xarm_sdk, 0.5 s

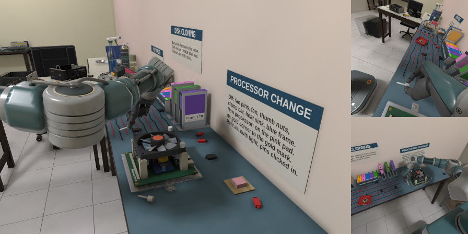R 513 3 85, -35 -3 -94, 9 99 -6, 1, tips 15 35 124, 16 56 125, 6 44 65, -9 41 58, -21 40 52. Base. Camera 371 -772 429, 34 86 -38, 93 -37 -1
arm.set_servo_cartesian([512.6, 3.4, 85.2, -176.1, -20.3, 173.2])
arm.set_gripper_position(5)
arm.move_thumb(15.1, 34.8, 123.7)
arm.move_index(16.4, 56.4, 125.1)
arm.move_middle(6.5, 44.1, 64.7)
arm.move_ring(-9.4, 40.7, 57.7)
arm.move_little(-21.2, 40.3, 52.3)
base.move(0.0, 0.0, 0.0)

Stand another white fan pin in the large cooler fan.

arm.set_servo_cartesian([509.5, -17.6, 133.7, -170.8, 12.6, 160.5])
arm.set_gripper_position(0)
arm.move_thumb(17.1, 46.8, 120.7)
arm.move_index(18.4, 44.4, 121.1)
arm.move_middle(6.5, 45.1, 63.0)
arm.move_ring(-10.2, 42.9, 55.7)
arm.move_little(-21.3, 41.4, 51.2)
base.move(0.0, -0.1, 0.0)
